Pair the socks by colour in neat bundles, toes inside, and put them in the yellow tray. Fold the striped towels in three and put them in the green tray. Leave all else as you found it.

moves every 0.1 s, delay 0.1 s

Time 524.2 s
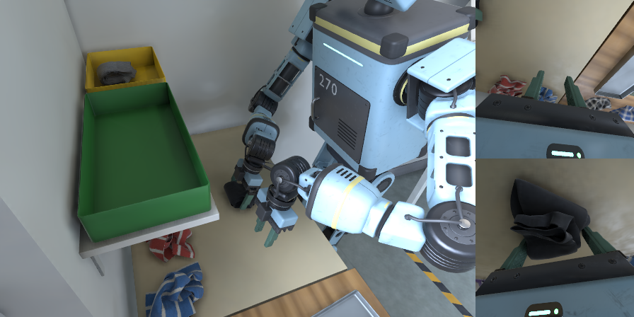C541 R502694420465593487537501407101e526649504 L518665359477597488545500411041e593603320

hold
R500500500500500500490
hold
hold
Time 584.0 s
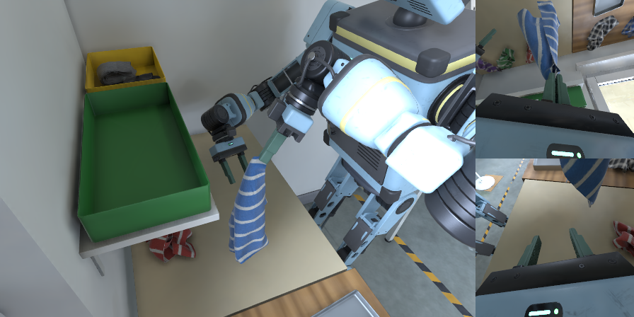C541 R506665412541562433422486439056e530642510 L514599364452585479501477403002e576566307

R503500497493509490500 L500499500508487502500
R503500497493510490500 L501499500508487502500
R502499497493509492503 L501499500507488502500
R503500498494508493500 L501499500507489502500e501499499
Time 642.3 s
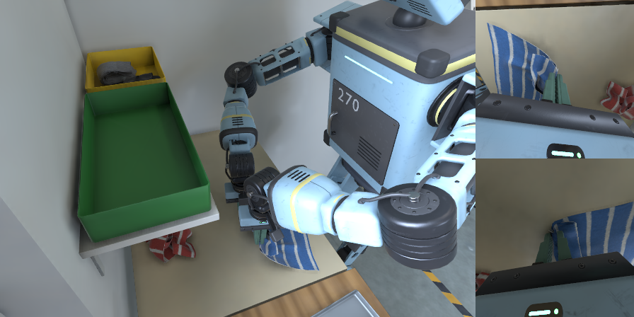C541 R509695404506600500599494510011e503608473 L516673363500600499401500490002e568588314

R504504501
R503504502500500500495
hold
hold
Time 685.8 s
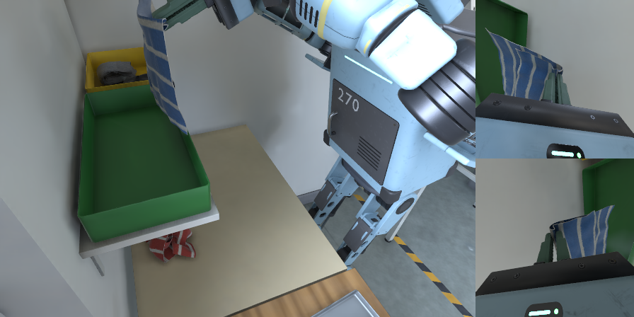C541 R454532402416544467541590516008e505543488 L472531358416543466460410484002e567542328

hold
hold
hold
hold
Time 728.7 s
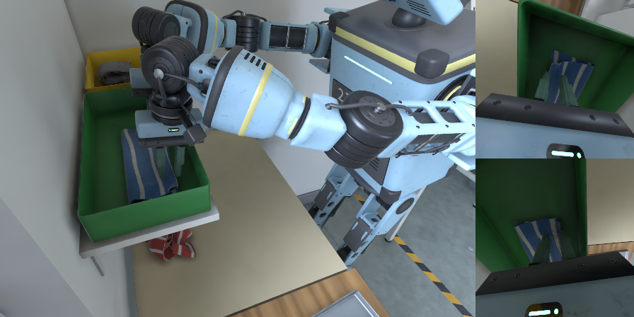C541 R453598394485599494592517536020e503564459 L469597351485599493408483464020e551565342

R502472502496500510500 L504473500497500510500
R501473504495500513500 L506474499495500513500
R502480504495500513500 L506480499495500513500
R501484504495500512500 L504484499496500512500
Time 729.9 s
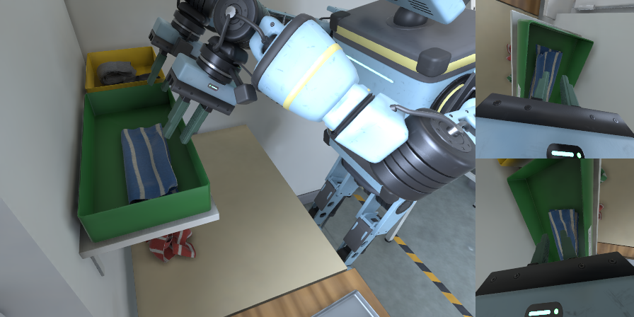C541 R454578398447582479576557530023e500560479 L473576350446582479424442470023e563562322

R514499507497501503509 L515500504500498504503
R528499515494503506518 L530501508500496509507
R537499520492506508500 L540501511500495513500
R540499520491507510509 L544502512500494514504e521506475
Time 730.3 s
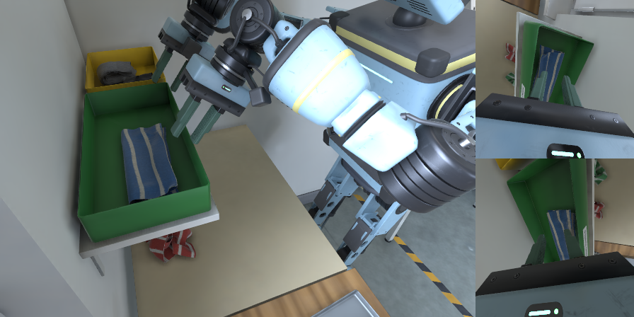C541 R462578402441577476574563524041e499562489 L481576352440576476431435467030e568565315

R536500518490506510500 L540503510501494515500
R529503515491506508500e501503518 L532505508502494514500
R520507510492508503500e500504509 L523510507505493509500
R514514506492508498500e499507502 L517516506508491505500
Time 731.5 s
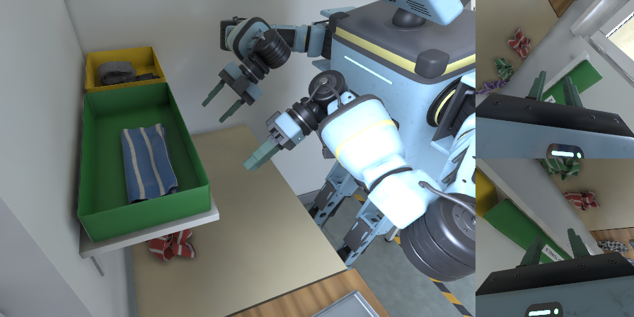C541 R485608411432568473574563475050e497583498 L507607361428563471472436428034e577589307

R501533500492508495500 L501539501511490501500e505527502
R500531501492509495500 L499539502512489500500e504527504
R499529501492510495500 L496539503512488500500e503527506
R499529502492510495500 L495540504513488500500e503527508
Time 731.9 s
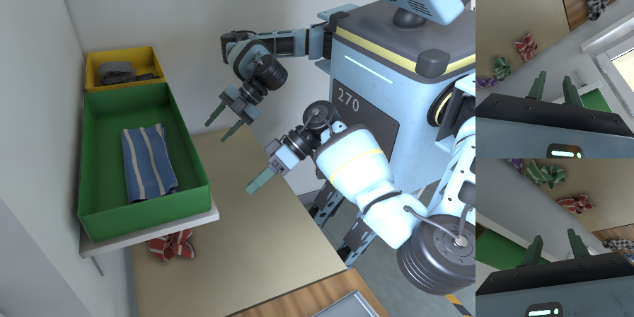C541 R485622412434571474574553458050e498593499 L507624361432567471486450415034e578601309

R499528502492510495500 L493541505513488500500e503527509
R499527502492510495500 L492541505513488500500e503526510
R499526503491510495500 L491539506513488500500
R499526503491510495500 L490537506512489500500
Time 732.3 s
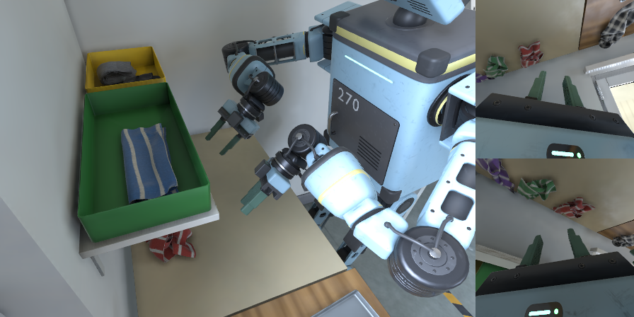C541 R485634412436573475569541441050e501602501 L504643363437572473504468405034e579613313

R499526503492509495500 L489535506511490500500
R498525503492509495500e506514505 L488533505510491499500
R497525503491509497500e506514506 L485531504509493497500
R497527503491510498500e508517506 L481531503508495495500
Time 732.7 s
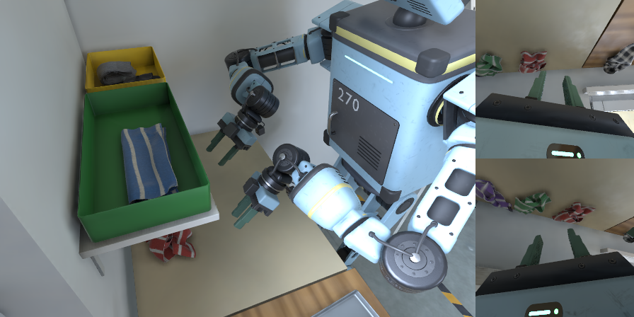C541 R484646414438574475562527426050e504609503 L498658366441577476518483403034e579621319

R495529503490510498500 L474532502507496495500
R494528503490510498500 L469530501507496495500
R494529505490511498500 L467530501507496494500e482502522
R493527504490510499500 L466527500506496495500e480499525
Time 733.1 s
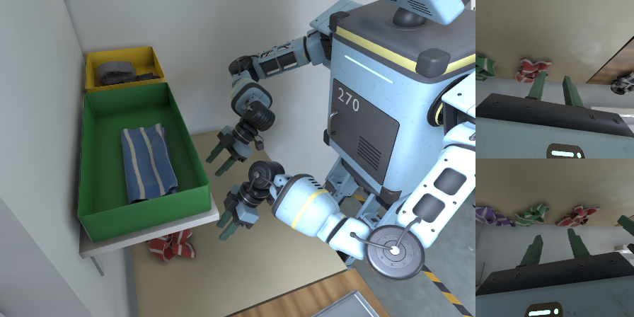C541 R482658415436573474550514415050e508618506 L487672366449584481524493403034e573624328

R494525504492509499500 L467523499505497496500
R495520503493507499500 L471518499504498497500
R497515502495505499500 L478514500503498498500
R497509501497503499500 L486508500502499499500
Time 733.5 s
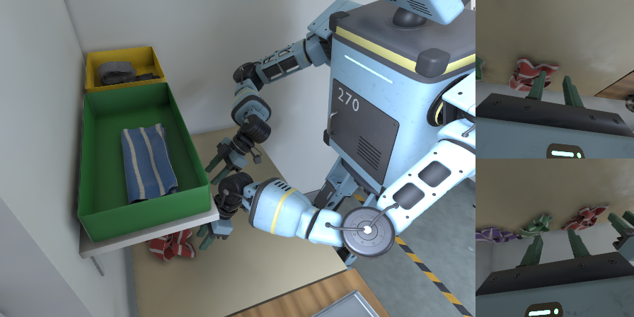C541 R480669417435571474539502408050e512623508 L473682366456589486528499404034e566624339

R499504500 L493503500
hold
R500500500500500500500 L500499500500500500500
hold
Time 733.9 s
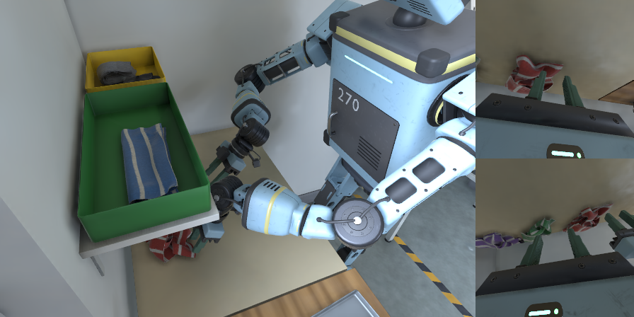C541 R479670417435571474537500407050e512624508 L471684366456589487529500404034e564623340

L499501500
L493505501500502500500
L488509503500503500497
L487511503500503500500
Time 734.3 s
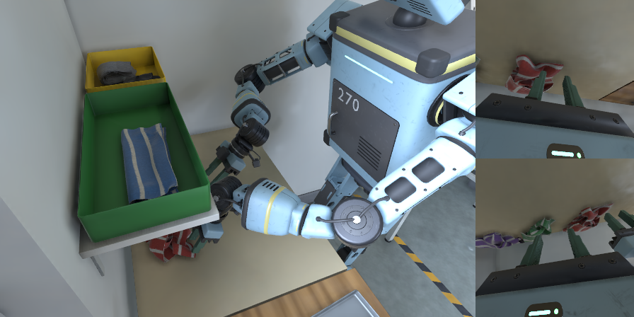C541 R479670417435571474537500407050e512624508 L469685366456589487527500404034e563623343

L489513503500503500500
L493513501
L498512500
L500510500
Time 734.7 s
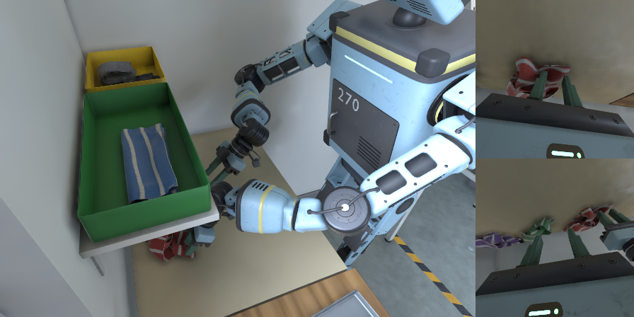C541 R479670417435571474537500407050e512624508 L465691367456589489524500403031e561623349

L500507500
L499504500
L500502500
L501502500500500500500
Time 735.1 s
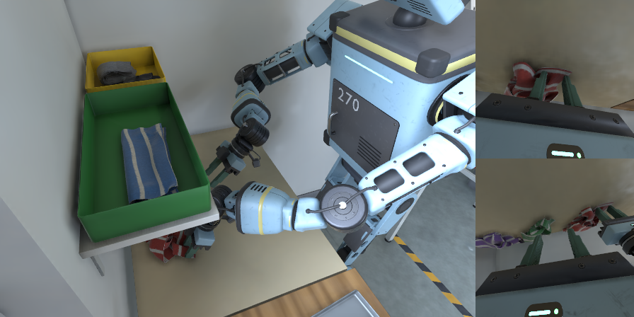C541 R479670417435571474537500407050e512624508 L465693367456589489524500403031e560623351

hold
hold
L500502501
L500502501500500500494
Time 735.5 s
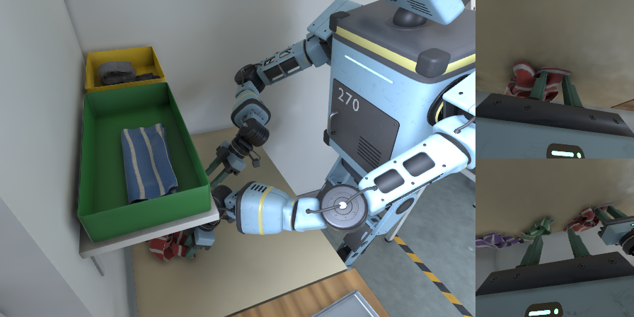C541 R479670417435571474537500407050e512624508 L465693367456589489524500403031e560624351

L500502502
L500502502500500500490
L500502502
L500502502500500499493
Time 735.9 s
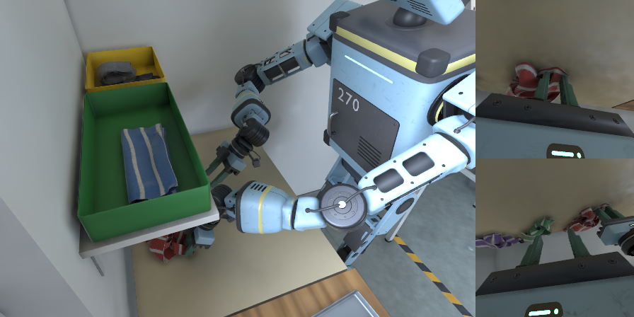C541 R479670417435571474537500407050e512624508 L464693368455589489524500403021e560624351

L500502502
R500500500 L500502502500500500496
L500502503
L500502503500500500497
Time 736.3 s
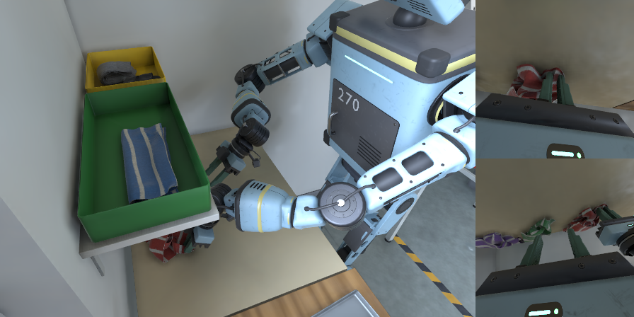C541 R479670417435571474537500407050e512624508 L464693369455589489524500403010e560623352

L500502503
L500502502
hold
hold
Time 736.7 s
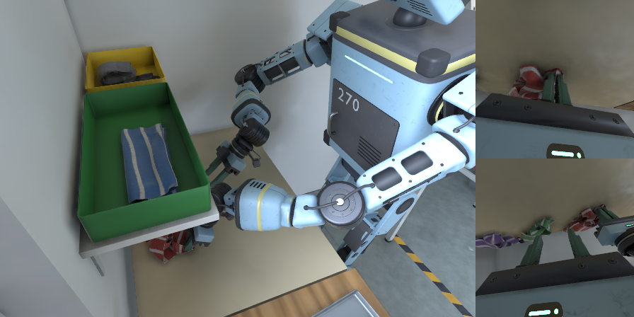C541 R479670417435571474537500407050e512624508 L464693369455589489524499403004e560623353

L501502501500500499495
hold
L500502500
hold
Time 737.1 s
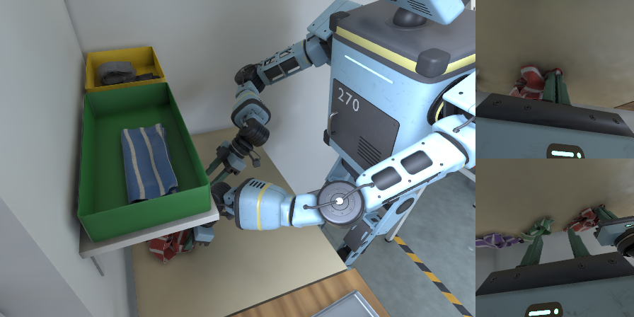C541 R479670417435571474537500407050e512624508 L464693370456589489524499403002e559623353

hold
hold
L505495499500499501500
L511488498500499502500
L516481497499499504500e513502468
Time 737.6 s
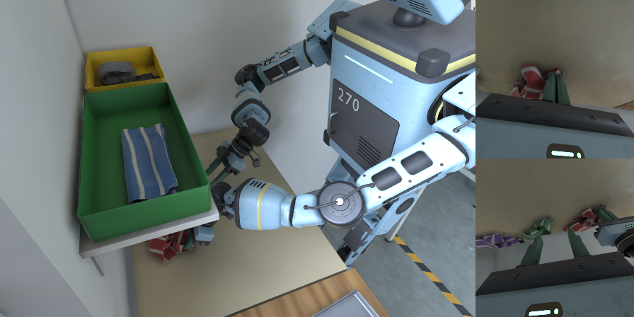C541 R479670417435571474537500407050e512624508 L465691370455588488524499403002e562624348

L519477497499498504500
L520475497499498504500
L520475497499498503500
L520475497499498503500
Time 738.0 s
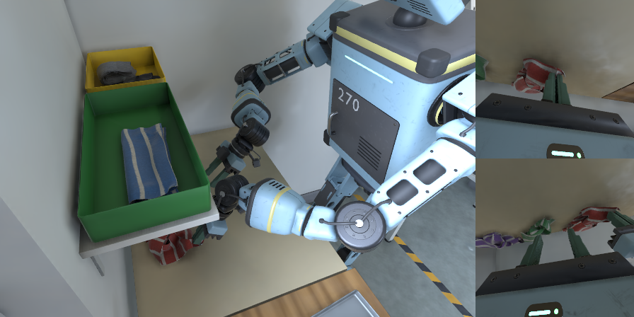C541 R479670417435571474537500407050e512624508 L473681368449585485527499404002e568625335

L520475497500499503500
L522475497499499503500
L524474497499498502500
L524473498499498502500e510494482
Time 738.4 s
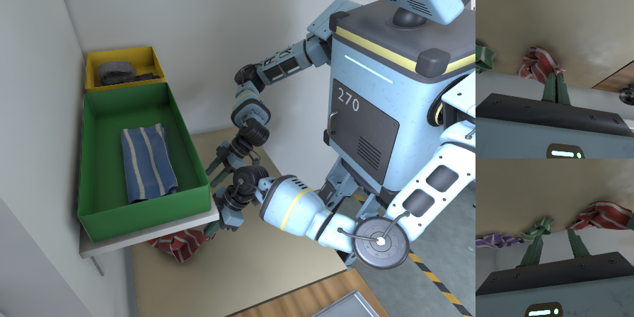C541 R479670417435571474537500407050e512624508 L483669367446582483529500404002e574624327

L523472497499498503500e509493482
L522472497e508493485
L520472497499499502500e506493487
L516470496499499502500
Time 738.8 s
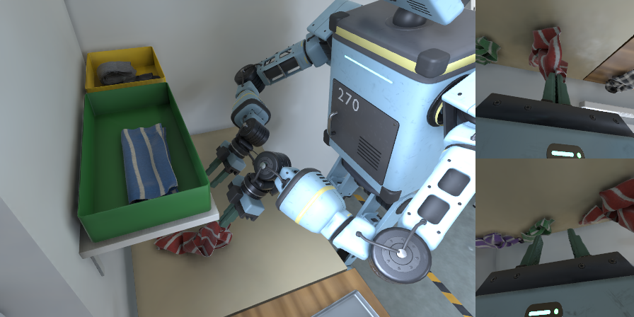C541 R479670417435571474537500407050e512624508 L493657366443580481531500405002e578621320

L514470495499499501500
L510467495500498501500
L508465494500498501500
L507461493
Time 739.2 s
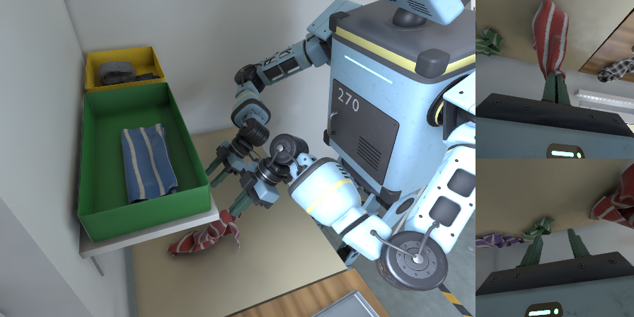C541 R479670417435571474537500407050e512624508 L499642364441578480533500406002e578616316

L507457494499499501500e493479493
L507455494499498501500e492477495
L507454494e492478496
L506455494500499501500e492471494
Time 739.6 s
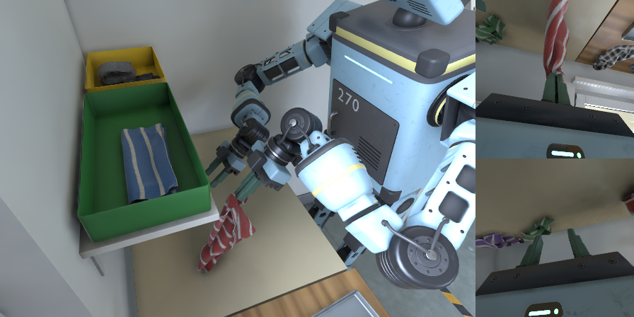C541 R479670417434571474537500407050e512624508 L502623362441577478535500406002e575607313

L505457494500498501500e493459490
L505458494e496452489
L505462495e499454491
L504468495500499500500e501462493
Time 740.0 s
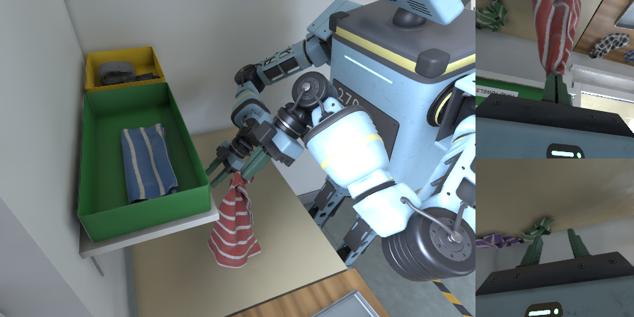C541 R479670417435571474537500407050e512624508 L505604359440577477536500407002e574588309

L503473496e502469496
L501480498e502477498
L500488498e502484499
L500495499
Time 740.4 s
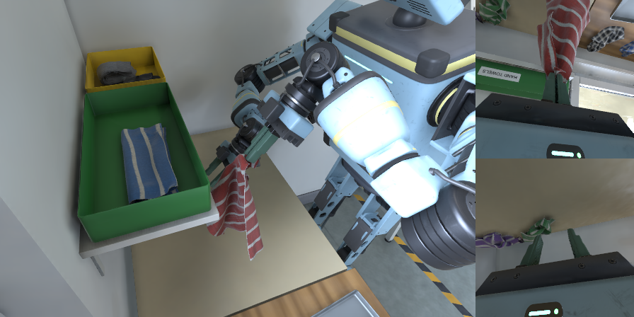C541 R479670417435571474537500407050e512624508 L506593358440577476537500407002e575577307

hold
hold
hold
hold
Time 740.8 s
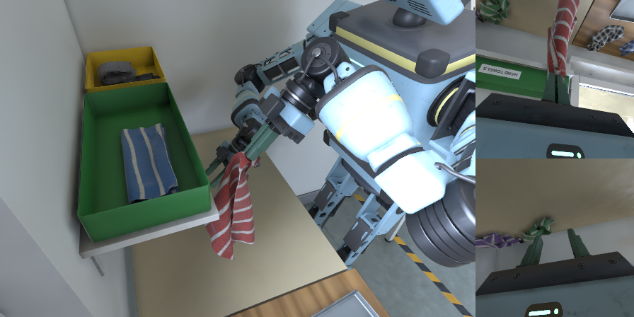C541 R479670417435571474537500407050e512624508 L506592358440577476537500407002e575577307

hold
hold
hold
hold
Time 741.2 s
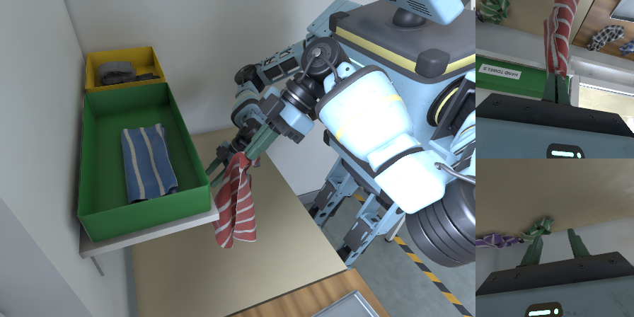C541 R479670417435571474537500407050e512624508 L506592358440577476537500407002e575577307

hold
hold
hold
hold
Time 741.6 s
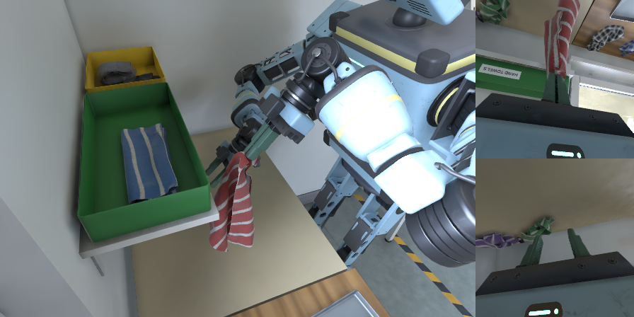C541 R479670417435571474537500407050e512624508 L506592358440577476537500407002e575577307

hold
hold
hold
hold
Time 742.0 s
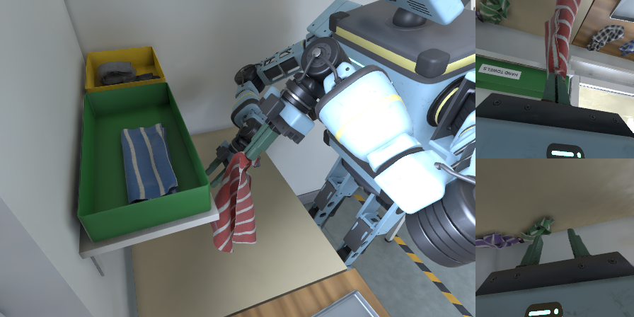C541 R479670417435571474537500407050e512624508 L506592358440577476537500407002e575577307

hold
hold
hold
hold
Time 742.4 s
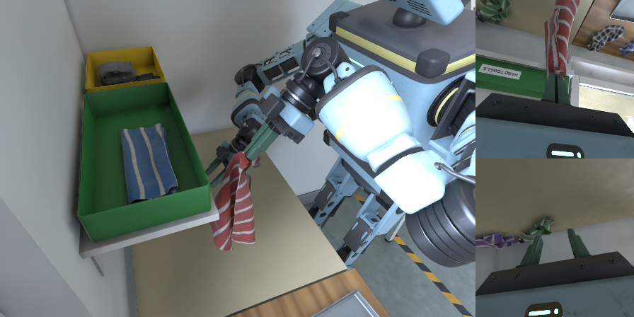C541 R479670417435571474537500407050e512624508 L506592358440577476537500407002e575577307

hold
hold
hold
hold
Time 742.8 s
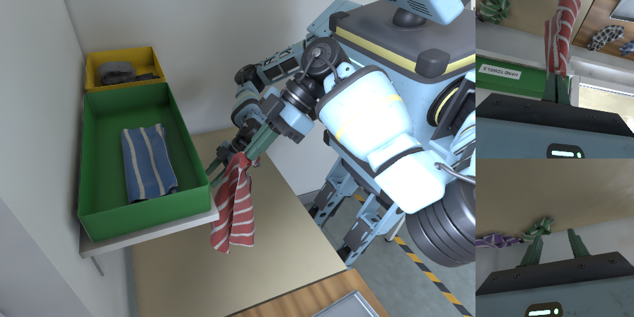C541 R479670417435571474537500407050e512624508 L506592358440577476537500407002e575577307

hold
hold
hold
hold
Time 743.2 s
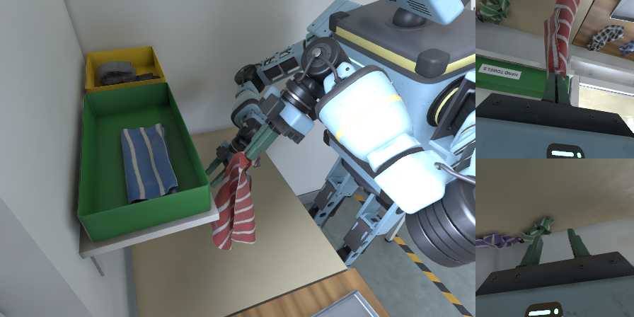C541 R479670417435571474537500407050e512624508 L506592358440577476537500407002e575577307

hold
hold
hold
hold
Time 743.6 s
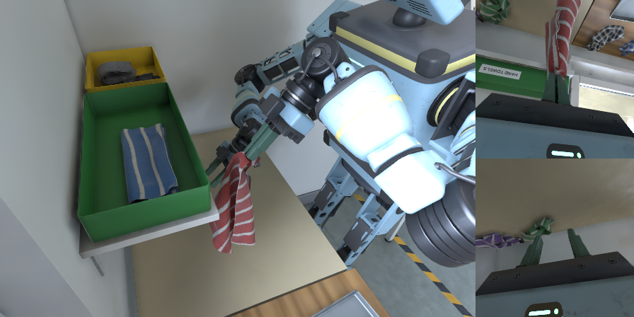C541 R479670417435571474537500407050e512624508 L506592358440577476537500407002e575577307

hold
hold
hold
hold
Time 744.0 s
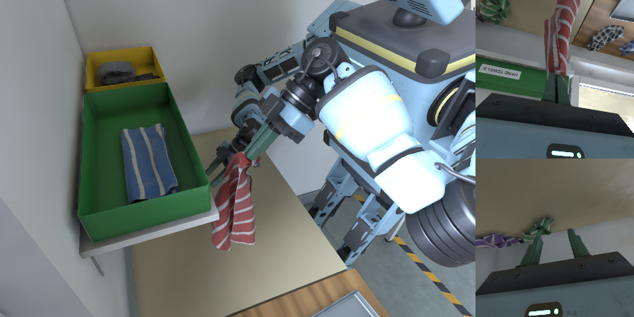C541 R479670417435571474537500407050e512624508 L506592358440577476537500407002e575577307

hold
hold
hold
hold
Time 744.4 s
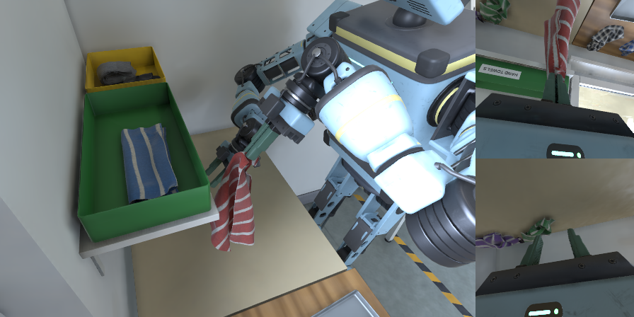C541 R479670417435571474537500407050e512624508 L506592358440577476537500407002e575577307

hold
hold
hold
hold
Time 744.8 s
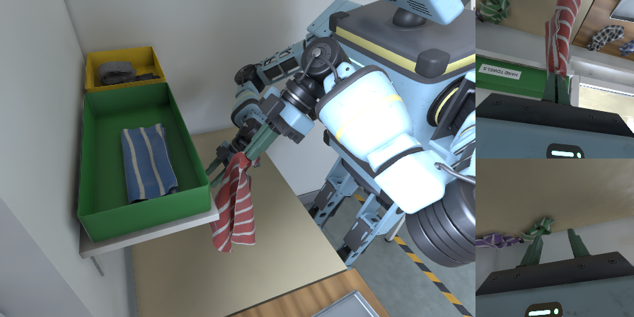C541 R479670417435571474537500407050e512624508 L506592358440577476537500407002e575577307

hold
hold
hold
hold
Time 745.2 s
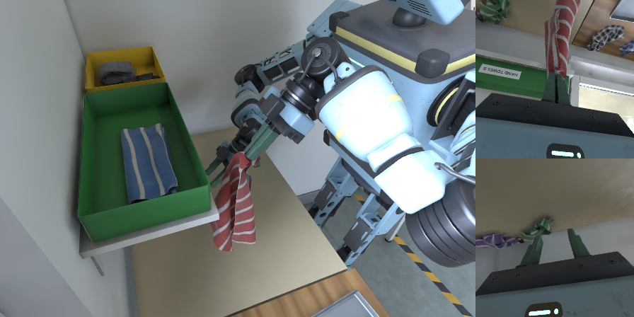C541 R479670417435571474537500407050e512624508 L506592358440577476537500407002e575577307

hold
hold
hold
hold
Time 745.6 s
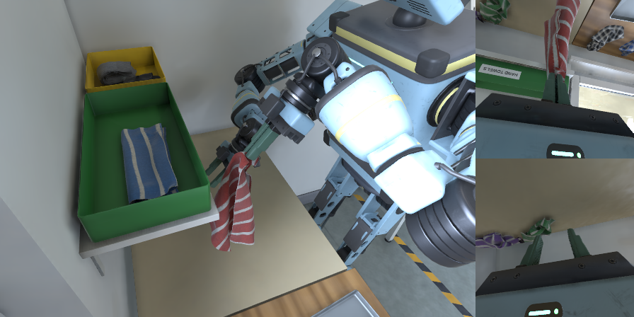C541 R479670417435571474537500407050e512624508 L506592358440577476537500407002e575577307

hold
hold
R508496494499498502500
R517492488498496503500e500501495
R524489483498495504500e499503491
